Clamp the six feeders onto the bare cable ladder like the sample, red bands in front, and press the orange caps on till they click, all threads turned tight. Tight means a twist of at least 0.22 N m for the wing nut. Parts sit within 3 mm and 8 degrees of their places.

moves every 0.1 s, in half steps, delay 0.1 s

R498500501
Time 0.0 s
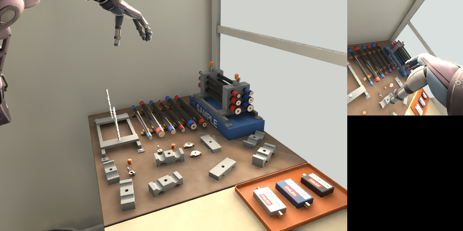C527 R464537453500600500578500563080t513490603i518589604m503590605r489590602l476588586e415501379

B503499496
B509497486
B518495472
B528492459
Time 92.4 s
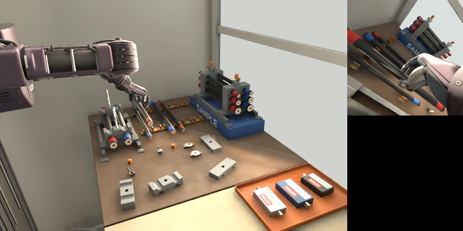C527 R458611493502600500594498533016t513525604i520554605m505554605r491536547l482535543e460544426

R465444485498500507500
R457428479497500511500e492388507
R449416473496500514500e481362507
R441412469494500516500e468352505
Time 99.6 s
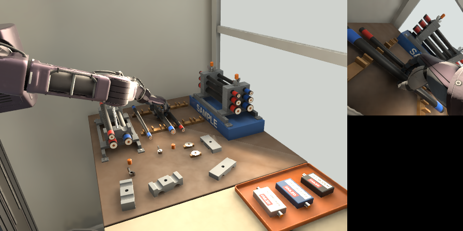C527 R477627506515599505593484533021t513522605i520557606m506555606r491534556l483533550e450568430

Ri500493500m500496500
Ri500494500m500499499
Rt500506499i499498499m499497498
Rt501515497i499495498m499493497r500500498l500500498
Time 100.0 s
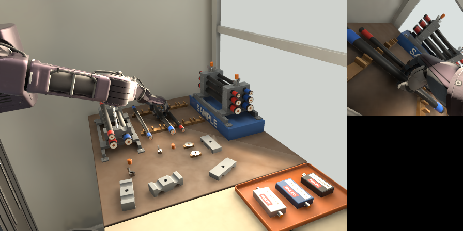C527 R477627506515599505593484533019t513520604i520552606m506553606r491534556l483533550e451568430

Rt502522494i498492496m499490496
Rt502522493i499490496m500490496r500500497
Rt502522493i498489496m500489495l501500498
Rr500500498
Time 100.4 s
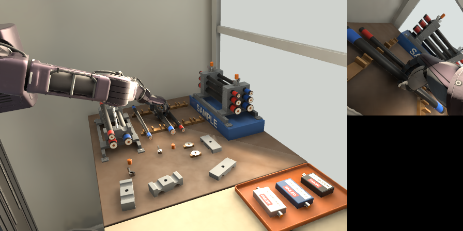C527 R477627506515599505593484533016t513523604i520552605m505552605r492533553l482533548e451568430

Rr500500498l501500498
Rr500500498l500500498
hold
Rr500500498l500500498
R498490499
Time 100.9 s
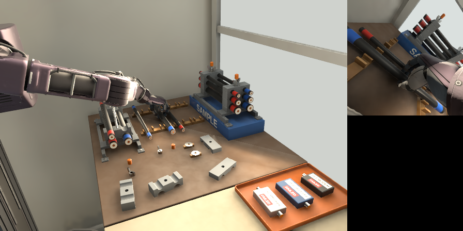C527 R477627506515599505593484533016t513523604i519552605m506552605r492533551l482533545e450568430

R498474499e504498493
R493450496501500502500r500501498l500501499
R483430490499500504500
R467420480497500511500e535440484
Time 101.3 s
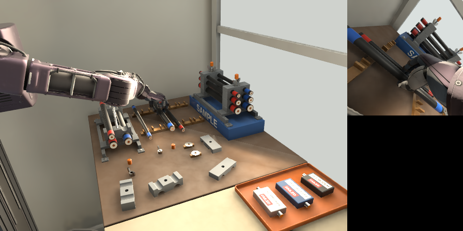C527 R477621506514599505593485533016t513523604i519552605m506552605r492534548l482533544e451567429

R445422468495500518500e540406488
R429436456490500524500e538386487
R417450449489500526500e526390490
R413468444487500529500e518404489
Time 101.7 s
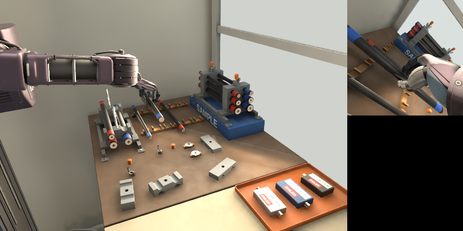C527 R466608499503600502594497534016t513523604i519552605m506552605r492534548l482534544e458552426

R409482443488500531500e510416493
R411498445487500529500
R416510447489500526500
R431518455490500524500
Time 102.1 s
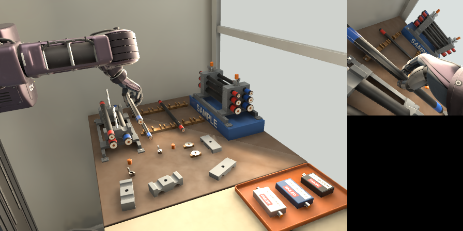C527 R449605488485599495593516534016t513523604i519552605m506552605r492534548l482534544e461537424

R449518467493500519500
R470512482495500512500
R483506492
hold
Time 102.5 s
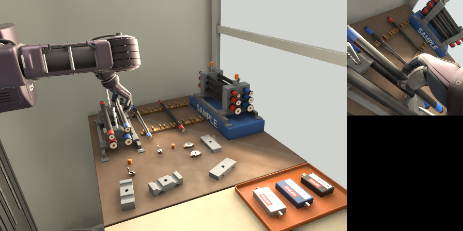C527 R440608482474596491590527533016t513523604i519552605m506552605r492534548l482534544e462540422

hold
hold
R498506501498500499500e498496507
R496514501e495496512
R496520501498500499500e494490516
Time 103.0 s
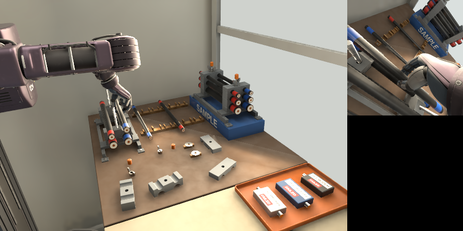C527 R439608482474596490590528533016t513523604i519552605m506552605r492534548l482534544e462540422

R496520501t501517495i499492498m499492497r500501500l500501499e498494515
Rt500506499i500497499m500497499l500501500
R498502501t500499500i500501500m500501500r500499500l500500501
Rt500497500i500503500m500503500r500499500l500499501
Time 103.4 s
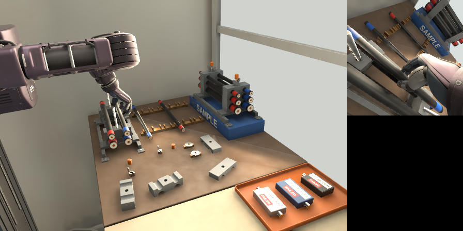C527 R439612482475596489590528533017t513523605i519552606m506552606r492535548l482535543e461539424

Rt500495500i499505500m500505500l500499500
Rt500494500i500508500m500508500r500500503l501499502
Rt500497500i500506500m500506500l501499503
Rt500500499i501503500r500501505
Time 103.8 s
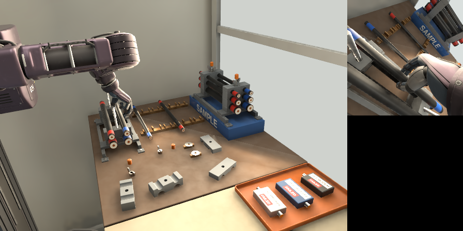C527 R439612482475596489590528533027t513518605i519558606m506558606r492534548l482534544e461539424

Rt500501500
Rt500501500r500500503l500500501
Rl500500501
Rm499500500r500500502l500500501
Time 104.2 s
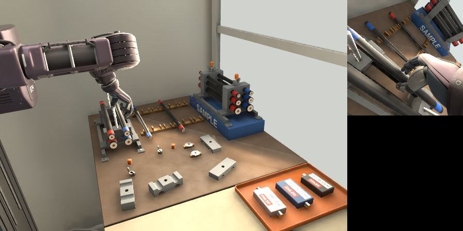C527 R439612482475596489590528533031t513518605i520561606m506561606r492534554l482533548e461539424

Rl500500501
Rl500500501
Rl500500501
Rl500500502
R498488501e499482504
R499470498
R510448491502500499500t500492500i500508500m500508500e500422492
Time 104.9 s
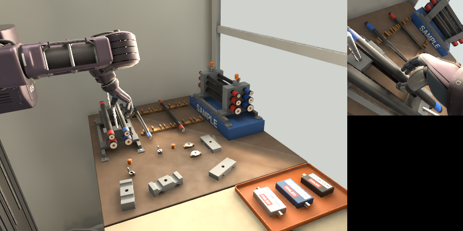C527 R439611482475596489590528533030t513518605i520561606m505561606r492534555l482533550e461538424

R528430475506502498500e505404465
R554440455512506497500e514424432
R577472436515508496500
R587508421520508496500
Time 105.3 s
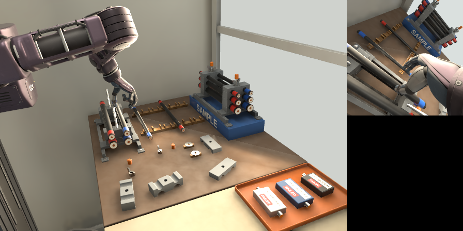C527 R446600477476597495592525532045t513510605i520568606m505569606r492534555l482533550e462523418

R587526412520506496500
R575532406521506494500
R564534398521508494500
R547534391521508494500
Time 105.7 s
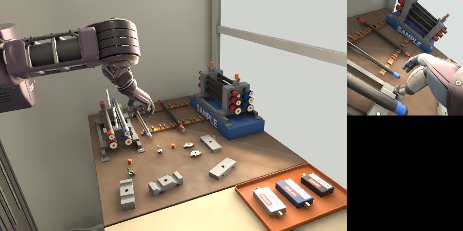C527 R463605460479597509593517531046t513510605i520569606m505569606r492534555l482533550e466527393

R533532384519508494500
R516530381517508495500
R502528377517508495500
R485526377515506496500
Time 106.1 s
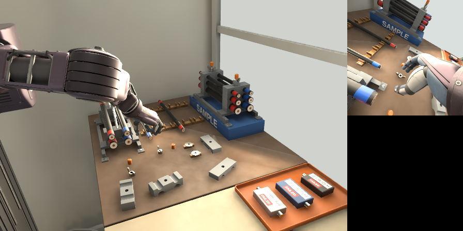C527 R469611438483596523596511528046t513510605i520569606m505569606r492534555l482533550e460536363

R475526378515506496500e390536363
R469524378513506496500
R467524378513506496500
R468522382513506496500
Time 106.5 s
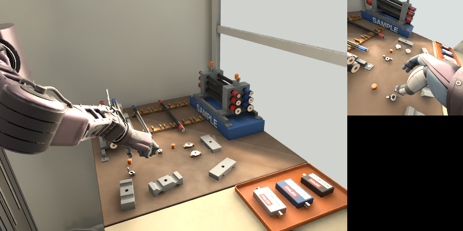C527 R465616414486593533597505525046t513510605i520569606m505569606r492534555l482533550e440542337

R469522386513506496500
R472518402510504497500
R479514427508502498500
R488508458504502499500
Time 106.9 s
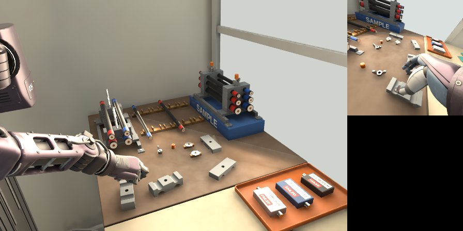C527 R460619395490591541598501522046t513510605i520569606m505569606r492534555l482533550e417541323

R495504483
R499502496
R501500502500500500500
hold
R501502502
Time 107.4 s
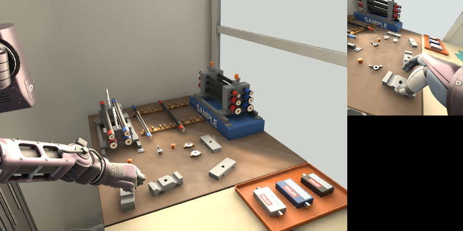C527 R458620389491590543598500522046t513510605i520569606m505569606r492534555l482533550e411540321

R501516502
R501532502
R501542502
R499540504
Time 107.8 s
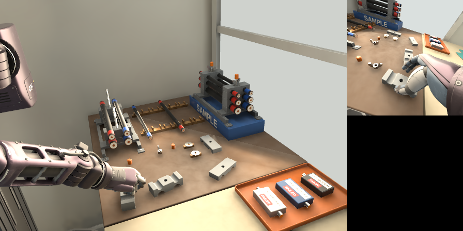C527 R458624389491590543598500522046t513510605i520569606m505569606r492534555l482533550e413541322

R499526504
R499510502
hold
Rt500506500i500495500m500494500
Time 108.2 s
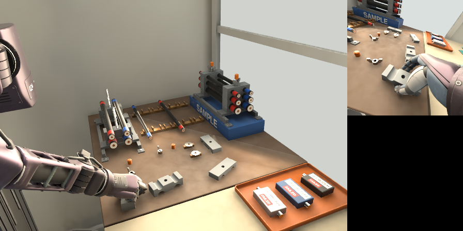C527 R458629390491590543598500522046t513510605i520569606m505569606r492534555l482533550e418542324

hold
Ri500495500m500494500
Rt500504500i500494500m500494500
Rt500504500i500494500m500494500
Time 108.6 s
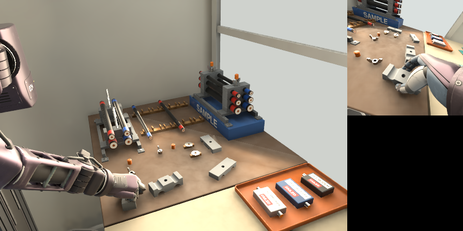C527 R458628390491590543598500521035t513515605i520563606m505563606r492534555l482533550e418542324

Rt500499500i500494500m500499500
Rt500505499i500498499m500498499
Rt501513498i499496499m500495498r500500498l500500498
Rt502520496i499493498m500491497l501500498
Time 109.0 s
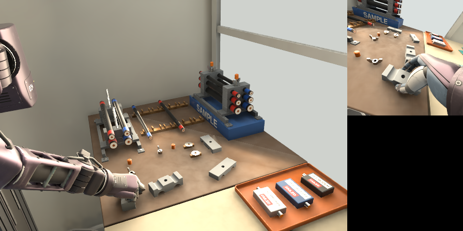C527 R458628390491590543598500521034t513514605i520560606m505561606r492534555l482533550e418542324

Ri499492498m500491497r500500497
Rt501519495i499490497m500489496l501501498
Ri499490498r499500498
Rr499500498l500500498
Rm499490497r500500498l500500498
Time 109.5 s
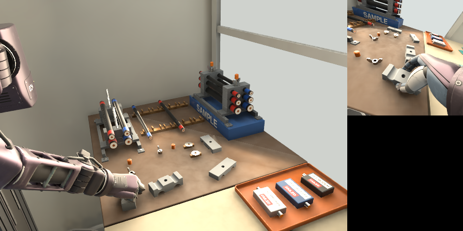C527 R458629390491590543598500521031t513516604i520560605m505560605r492534552l483534547e418542324

hold
Rr500500498l500500498
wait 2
R501500502m500490497r500501498l500501499
hold
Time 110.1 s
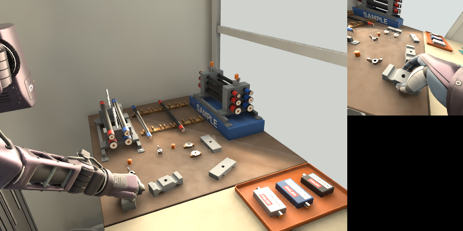C527 R458628390491590543598500521031t513516604i520560605m505560605r492534549l482533544e418542324

hold
hold
R501480504
R502456506
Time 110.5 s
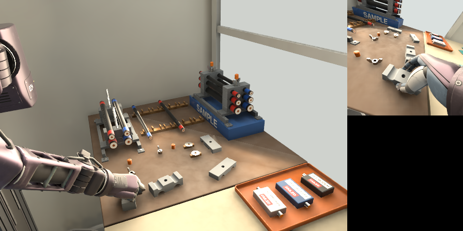C527 R458629390491590543598500521031t513516604i520560605m505560605r492535547l482534543e418542324

R503424518500496500500
R504406534500490500500
R505402561500482500500
R506414586500474500500
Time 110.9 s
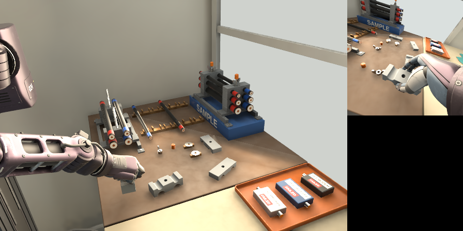C527 R459614394489590542597500525031t513516604i520560605m505560605r492535547l482534543e411540321

R508438606502468499500
R509458618502464501500
R511472626501462502500
R510478628500462500500e610528570
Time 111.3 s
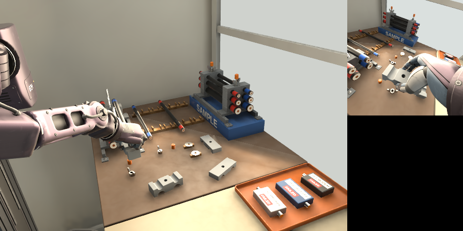C527 R460602414480590539589500545031t513517604i520560605m505560605r492535547l482534543e422540325

R510480628500462500500
R508480629502460499500
R503478626502460499500
R496480624500460500500
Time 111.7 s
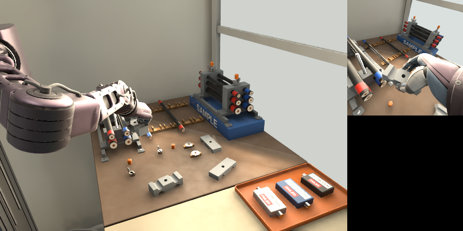C527 R462599435471590534577500564031t513517604i520560605m505560605r492535547l482534543e443545341

R486480617500460500500
R480478610502458499500
R471478602502458499500e548486603
R466478597502458499500e540486603
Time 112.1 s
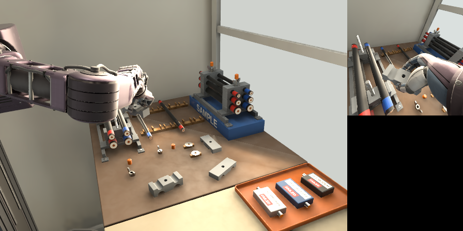C527 R459595458463590524556501583031t513517604i520560605m505560605r492535547l482534543e458545361

R460478591499458498500
R454478586500458500500
R449478581500458500500
R444478579502458499500
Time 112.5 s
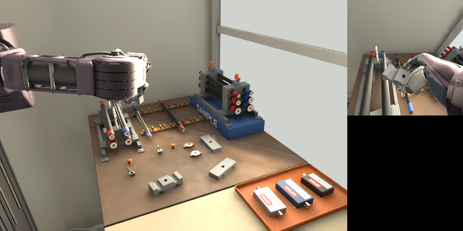C527 R452591475457590513530501595031t513517604i520560605m505560605r492535547l482534543e465542381

R440478574502458499500
R437478570500458500500
R433480565500458500500e494502593
R429478564500458500500t502519496r500501499l500501499e488498595
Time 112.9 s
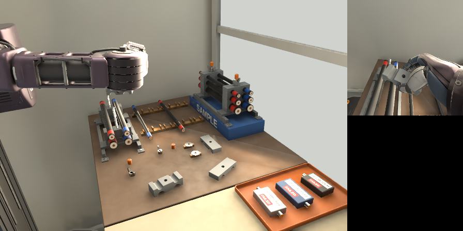C527 R440587491455589499498500600031t513517604i520560605m505560605r492535547l482534543e466544399

R430480562502460499500e482498597
R435484556502464499500
R450502542500472500500
R468518526500482500500
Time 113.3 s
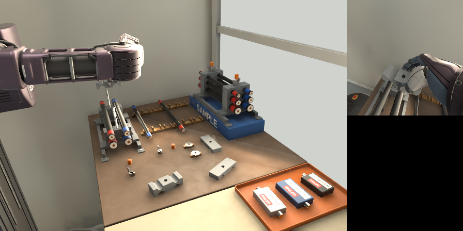C527 R427583502457589488472500596031t513516605i520560605m505560605r492536547l481535543e463544417

R484518511
hold
hold
hold
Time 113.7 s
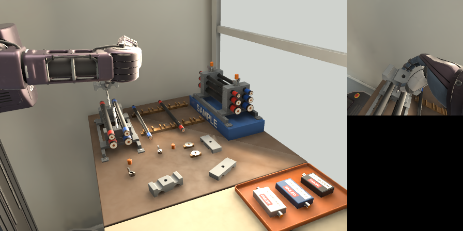C527 R424586504458589485467500594031t513516605i520560605m505560605r492536547l481535543e460547423

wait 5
R496500501
R494504502498498499500
R494506502
R496508501
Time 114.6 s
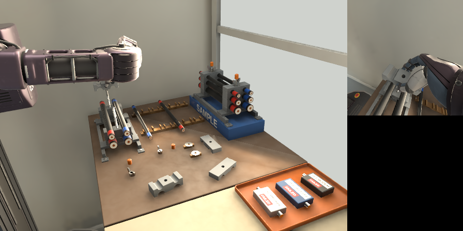C527 R424586504458589485467500594031t513516605i520560605m505560605r492536547l481535543e460547423

R498508501499500498500
R498510501
hold
R498504501
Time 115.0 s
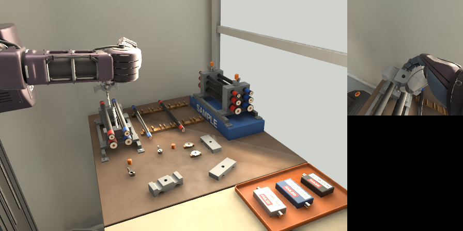C527 R424588504459590484466501594031t513516605i520560605m505560605r492536547l481535543e460547424

hold
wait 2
R498514499
R498532499
R498554501
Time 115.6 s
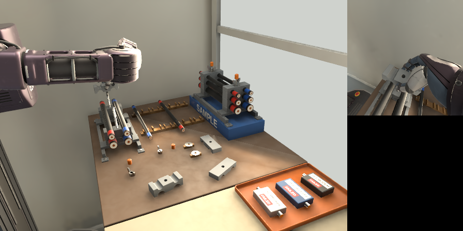C527 R424589504459590484466501594031t513516605i520560605m505560605r492536547l481535543e460548424

R498566501
R498566501
R498558501
R498542501e493520504
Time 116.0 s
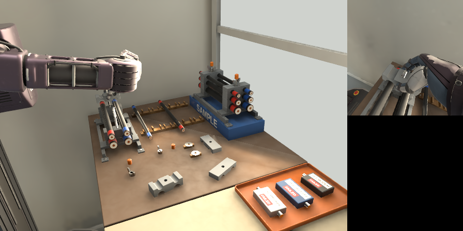C527 R424601504459590484466501594031t513516605i520560605m505560605r492536547l481535543e458555424

R498530501t502515497i499492498m500493498e496510501
Rt500505499i500497499m500498499
Rt500499500i500501500m500501500
Rt500497500i500503500m500503500
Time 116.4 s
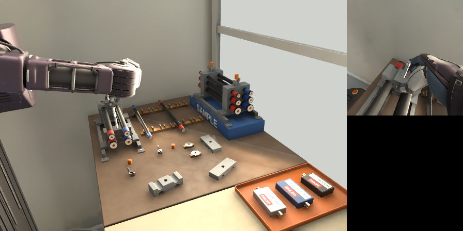C527 R424607504459590484466501594032t513516605i520560605m505560605r492536547l481535543e457559424

R498500499t500495500i500505500m500505500
Rt500495500i500507500m500507500r500500503l500499503
R498500501t500498500i500505500m500505500r500499503
Ri500502500m500502500r500498506l500499504
